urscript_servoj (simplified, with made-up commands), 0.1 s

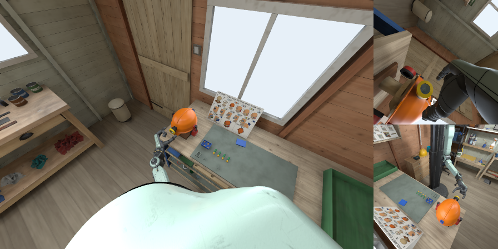R joints 10 -2 83 -102 -29 16, 608 -253 198, 25 -97 -4, 97 25 0, 64, tips 20 -1 149, 20 112 150, 8 52 90, -13 48 79. Torso joints 787. Base. Head -36 52. Camera 91 -44 980, 50 -36 -78, -59 -81 0
servoj([0.1753, -0.0291, 1.4495, -1.7881, -0.5092, 0.2870])
rq_move(113)
set_thumb([0.020, -0.001, 0.149])
set_index([0.020, 0.112, 0.150])
set_middle([0.008, 0.052, 0.090])
set_ring([-0.013, 0.048, 0.079])
set_torso([0.787])
set_base([0.000, 0.000, 0.0000])
set_head([-0.6258, 0.9018])

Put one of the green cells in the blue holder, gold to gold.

servoj([0.1573, -0.0240, 1.5480, -1.5154, -0.5783, 0.0301])
rq_move(140)
set_thumb([0.020, 0.009, 0.149])
set_index([0.020, 0.103, 0.150])
set_middle([0.007, 0.052, 0.090])
set_ring([-0.013, 0.048, 0.080])
set_base([0.000, 0.000, 0.0001])
set_head([-0.6234, 0.9018])
